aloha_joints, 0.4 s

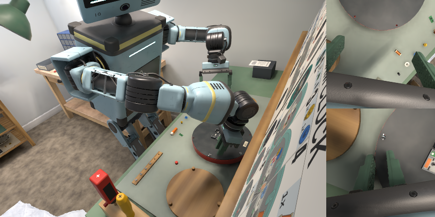R joints 109 8 -119 60 -67 86 12, 520 -113 83, -30 -17 -94, -56 83 3, 20. L joints 85 47 -67 126 80 -83 13, 399 130 185, 12 -32 -94, -88 -47 5, 110. Torso joints 476. Base. Camera 722 -583 651, -56 60 -57, 80 58 -18
[1.479, 0.828, -1.175, 2.202, 1.391, -1.457, 0.228, 1.00, 1.900, 0.137, -2.073, 1.046, -1.169, 1.496, 0.210, 0.18, 0.476, 0.000, 0.000, 0.000]

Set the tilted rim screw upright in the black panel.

[1.480, 0.828, -1.174, 2.203, 1.392, -1.457, 0.228, 1.00, 1.880, 0.192, -2.087, 1.032, -0.990, 1.546, 0.507, 0.18, 0.476, 0.000, 0.000, 0.000]
